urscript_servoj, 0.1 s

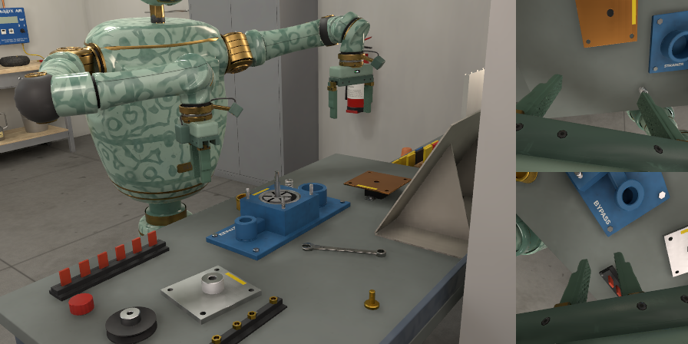R joints 94 35 -85 112 -130 114 -41, 434 -126 152, 0 0 -100, 98 -17 0, 34. L joints 124 71 -110 113 136 -112 68, 420 362 212, 0 0 -100, -17 -99 0, 103. Torso joints 330. Base. Camera 1332 -673 491, -75 58 -31, 62 78 -4
servoj([1.6335, 0.6182, -1.4911, 1.9516, -2.2626, 1.9921, -0.7241]) # right
rq_move(177) # right
servoj([2.1587, 1.2411, -1.9170, 1.9787, 2.3777, -1.9539, 1.1841]) # left
rq_move(15) # left
set_torso([0.330])
set_base([0.000, 0.000, 0.0000])

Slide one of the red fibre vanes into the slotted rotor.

servoj([1.6034, 0.7669, -1.5340, 2.0347, -2.2622, 1.9150, -0.8776]) # right
rq_move(187) # right
servoj([2.1589, 1.2407, -1.9172, 1.9790, 2.3774, -1.9544, 1.1849]) # left
set_base([0.000, 0.000, -0.0004])
